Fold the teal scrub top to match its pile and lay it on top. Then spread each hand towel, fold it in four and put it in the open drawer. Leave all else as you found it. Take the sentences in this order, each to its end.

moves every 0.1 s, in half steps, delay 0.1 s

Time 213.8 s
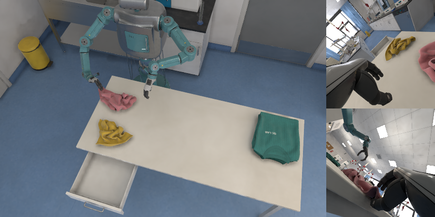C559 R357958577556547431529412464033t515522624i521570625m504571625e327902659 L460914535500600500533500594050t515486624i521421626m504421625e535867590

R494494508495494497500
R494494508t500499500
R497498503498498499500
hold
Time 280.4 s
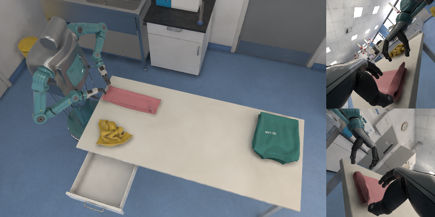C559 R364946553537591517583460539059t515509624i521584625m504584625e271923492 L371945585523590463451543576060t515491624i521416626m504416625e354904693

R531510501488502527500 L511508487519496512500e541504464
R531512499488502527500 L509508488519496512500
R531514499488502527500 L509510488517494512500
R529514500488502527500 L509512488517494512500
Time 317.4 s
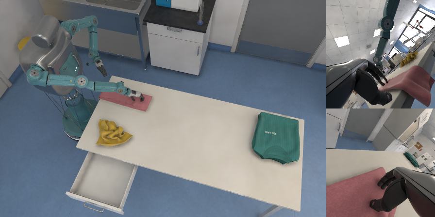C559 R434959551502600500600498504043t516518625i521575625m504576625e342884542 L362950607543565437464576554050t515486624i521421625m504420625e331895709

Rm500499500
hold
R502500500
R504488499e495520462
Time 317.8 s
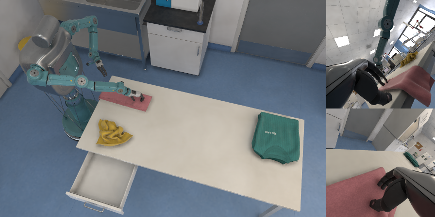C559 R434959551502600500600498504042t516518625i521575625m504575625e342884542 L362950607543565437464576554050t515486624i521421625m504420625e331895709

R496482501t500499500i500501500m500501500e489536425
R486482503m500502500e487534417
R475492506500500502500e487524433
R473494506i500501500e489514445
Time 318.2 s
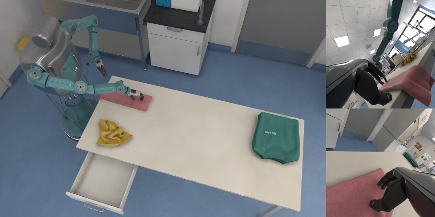C559 R432956552502600500600498503043t515518625i521576625m504576625e340891527 L362950607542565437464576554050t515486624i521421625m504420625e331895709

R468498505
R462500505
R456500506
R449502510
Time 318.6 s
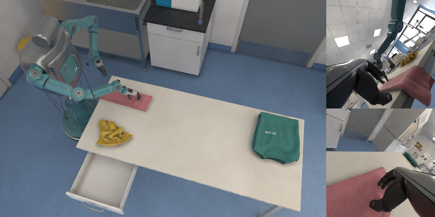C559 R426956553502600500600498503044t515517625i521577625m504577625e337893519 L362950607542565437464576554050t515486624i521421625m504420625e331895709

R443504509
R460502505
R484502502
R499500502
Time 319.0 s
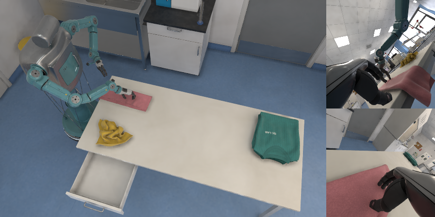C559 R416956554502600500600498503044t515517625i521577625m504577625e332898510 L362950607543565437464576554050t515486624i521421625m504420625e331895709

hold
hold
R500508500
R500516500
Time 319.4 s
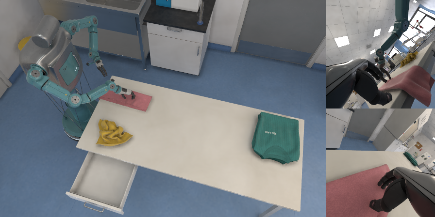C559 R415956555502600500600498503044t515517625i521577625m504577625e332898510 L362950607543565437464576554050t515486624i521421625m504420625e331895709

R500520500
R500516500
R500512500
R502506500
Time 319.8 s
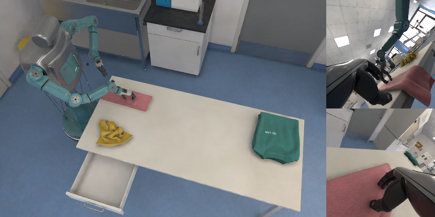C559 R416960555502600500600498503044t515517625i521577625m504577625e332899511 L362950607543565437464576554050t515486624i521421625m504420625e331895709

R509506496t500499499
R517506494
R521504493
R521504493t499502500
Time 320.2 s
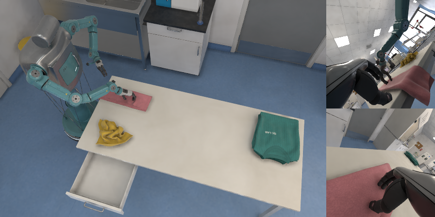C559 R418960554502600500600498504046t516515624i521576625m504576625e333898513 L362950607543565437464576554050t515486624i521421625m504420625e331895709

R521504491i500502500m499501501
R521504491t499503500
R521504491
R521504491t499504500m500502501
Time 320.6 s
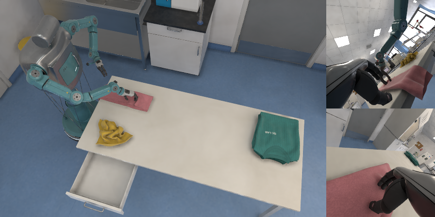C559 R421960553502600500600498504046t515515624i521576625m504576625e334897516 L362950607543565437464576554050t515486624i521421625m504420625e331895709

R521504493
R519502494i500502501
R513492495500500498500m500502501
R505480497501498494500t500503500e500492482
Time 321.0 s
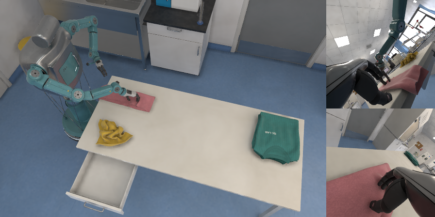C559 R425960552502600500600498504045t515516624i521577625m504576626e336895519 L362950607543565437464576554050t515486624i521421625m504420625e331895709

R501472498500496492500i500501500m500502500e497492470
R498472500500494492500t501499500i500499499m500500499
R498482500m500499499
R500492500
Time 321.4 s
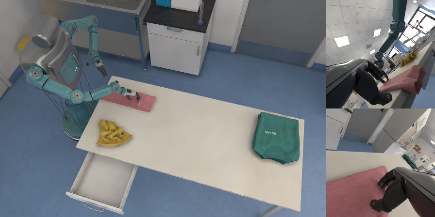C559 R426955552506600500600494506044t515519624i521578626m504578626e336894515 L362950607543565437464576554050t515486624i521421625m504420625e331895709

Rt500499500
hold
hold
R496498499t500499500i500501500 Lt500501500i500499500m500499500
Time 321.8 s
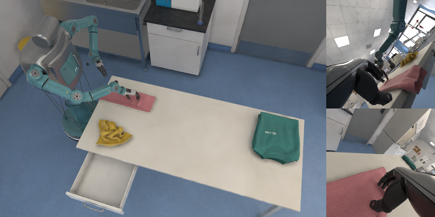C559 R426954552507600501600493507045t515517624i521577625m504577625e336894514 L362950607543565437464576554050t515486624i521421625m504420625e331895709

R477490497501496494500t500493500i500506500m500506500 Lt500507500i500493500m500494500
R452482497501490487500t500490500i500510500m500510500 Lm500493500
R437478494502488483500t500491500 Lt500506500
R435478494504488483500
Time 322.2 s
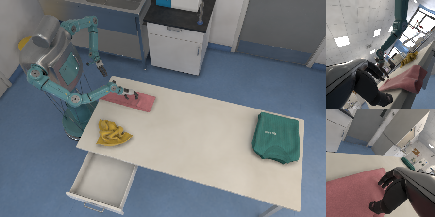C559 R421952551512599501599488510055t515512624i521582625m504582625e332896507 L362950607542565437464576554060t515491624i521415625m504416625e331895709

R435482494505488485500
R435486494503488485500
R435490494503488485500
R433494493503488485500e442512452
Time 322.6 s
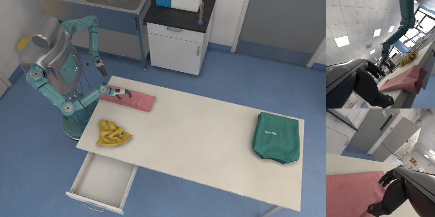C559 R406947550525597505595474519065t515507624i521587625m504587625e317902490 L362950607542565437464576554064t515493624i521414625m504413625e331895709

R430498491504486483500e433512452
R428502490508486480500e424516454
R427502488510486479500e414516458
R425502488510484479500
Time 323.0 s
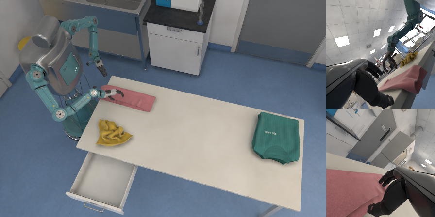C559 R392946548537592512588461526065t515507624i521587625m504587625e301905481 L362950607542565437464576554064t515493624i521414625m504413625e331895709

R423502487508484480500
R423504487508484480500
R425504488510484479500
R426504492510486479500
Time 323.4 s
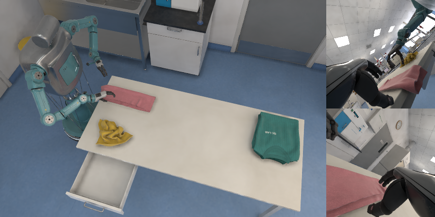C559 R376946546549584522578446533065t515507624i521587625m504587625e281907476 L362950607542565437464576554064t515493624i521414625m504413625e331895709

R430504498509486477500 L494502501498502499500
R433504501510486479500 L488506503495502497500
R435510503509488484500 L480510503495504497500
R438512506507492486500 L474514504495504497500
